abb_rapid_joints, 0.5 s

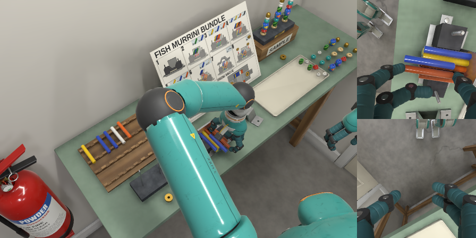R joints 87 64 -60 124 99 -95 -10, 362 -158 166, 0 0 -100, 0 100 0, 50, tips 0 -34 146, 12 33 147, -12 33 147. L joints 116 52 -116 103 -72 57 102, 457 147 71, 1 1 -100, 77 64 2, 55, tips 0 67 146, 12 -25 147, -12 15 123. Torso joints 479. Base. Camera -33 358 933, 57 -6 -82, -11 -99 0
T_ROB_R: MoveAbsJ [87.3,64.0,-60.2,123.9,98.7,-95.3,-10.4], vmax, fine, tool0;
T_ROB_R: g_MoveTo 49.7;
T_ROB_R: Set_thumb [0.0,-34.1,145.7];
T_ROB_R: Set_index [11.5,32.7,146.8];
T_ROB_R: Set_middle [-11.5,32.7,146.8];
T_ROB_L: MoveAbsJ [116.1,51.7,-115.8,102.6,-71.8,57.0,102.3], vmax, fine, tool0;
T_ROB_L: g_MoveTo 55.1;
T_ROB_L: Set_thumb [0.0,67.0,145.8];
T_ROB_L: Set_index [11.5,-25.4,146.7];
T_ROB_L: Set_middle [-11.5,15.0,122.9];
Set_torso [479.2];
Set_base [0.0,0.0,0.0];

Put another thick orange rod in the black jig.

T_ROB_R: MoveAbsJ [87.4,64.1,-60.1,124.0,98.8,-95.4,-10.3], vmax, fine, tool0;
T_ROB_R: g_MoveTo 50.1;
T_ROB_R: Set_thumb [0.0,-33.9,145.7];
T_ROB_R: Set_index [11.5,33.1,146.9];
T_ROB_R: Set_middle [-11.5,33.1,146.9];
T_ROB_L: MoveAbsJ [116.5,51.7,-116.3,102.6,-71.7,56.6,102.3], vmax, fine, tool0;
T_ROB_L: g_MoveTo 54.2;
T_ROB_L: Set_thumb [0.0,61.1,148.8];
T_ROB_L: Set_index [11.5,-33.1,146.4];
Set_torso [478.2];
Set_base [0.0,-0.1,0.0];
